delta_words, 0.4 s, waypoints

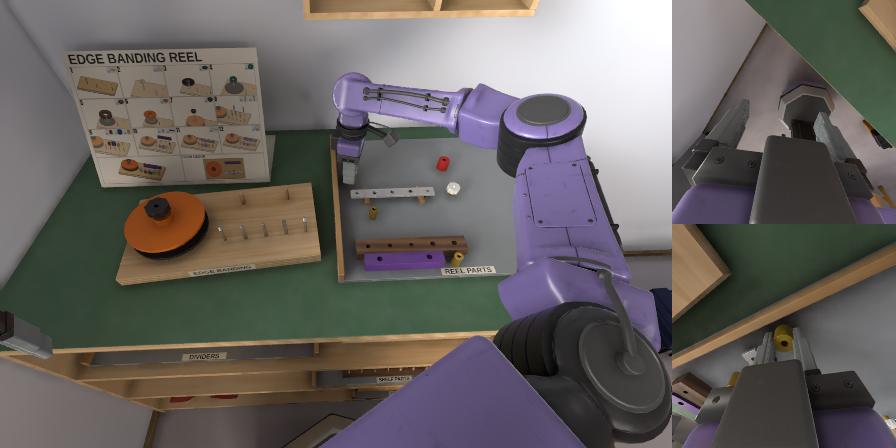R 36 549 582, 0 100 0, 22 0 97, 27. L -433 432 104, 0 100 0, 85 0 52, 94. Base. Head -31 52. Camera 1382, 0 79 61, 100 0 0

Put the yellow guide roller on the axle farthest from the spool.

R left 2 up 21 near 3 cw 2 close 27 L right 0 B500500500 E499500
